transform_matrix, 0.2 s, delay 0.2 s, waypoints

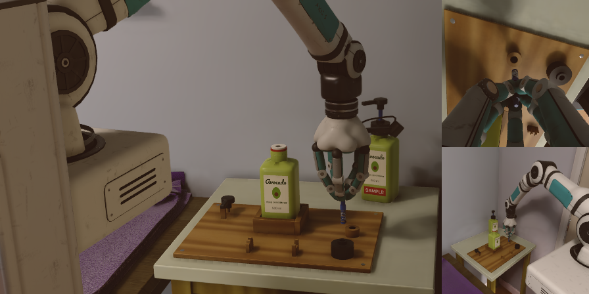R 695 -143 91, 0 0 -100, -88 48 0, 2, tips 0 -9 147, 9 -3 147, 6 8 147, -5 7 149, -9 -2 147. Base. Camera -548 -564 595, 84 46 -30, 46 -89 -6
matrix: -0.480 -0.877 0.000 0.695 -0.877 0.480 -0.003 -0.143 0.002 -0.001 -1.000 0.091; gripper: 0.002; thumb: 0.000 -0.009 0.147; index: 0.009 -0.003 0.147; middle: 0.006 0.008 0.147; ring: -0.005 0.007 0.149; little: -0.009 -0.002 0.147
base: 0.000 0.000 0.000

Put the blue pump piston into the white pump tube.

matrix: -0.484 -0.875 0.006 0.696 -0.875 0.484 -0.009 -0.128 0.005 -0.009 -1.000 0.169; gripper: 0.009; thumb: 0.000 0.007 0.137; index: -0.012 0.004 0.132; middle: -0.008 -0.011 0.131; ring: 0.011 -0.013 0.131; little: 0.013 0.004 0.131
base: 0.000 0.001 0.000
